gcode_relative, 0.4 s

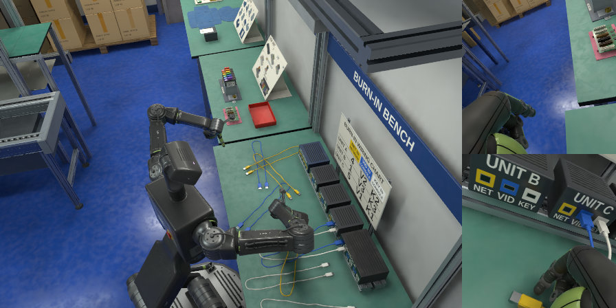R 505 -186 18, 13 14 -98, 74 -67 0, 14, tips 15 27 124, 15 67 125, 6 44 74, -10 40 66, -21 39 60. L 428 401 202, 17 1 -99, 0 -100 -1, 72, tips 15 12 123, 15 -106 124, 6 -43 75, -10 -40 66, -21 -39 59. Base. Camera -217 -885 1498, 35 62 -70, 83 -55 -8

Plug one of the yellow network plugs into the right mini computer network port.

T1 G91 G1 X-0.2 Y0.9 Z-1.6 A0.0 B0.0 C0.0 S12.6
T1 M100 (thumb) -0.1 3.2 0.0
T1 M100 (index) 0.5 -2.1 -0.5
T2 G91 G1 X0.3 Y0.0 Z-0.2 A0.0 B0.0 C0.0 S71.9
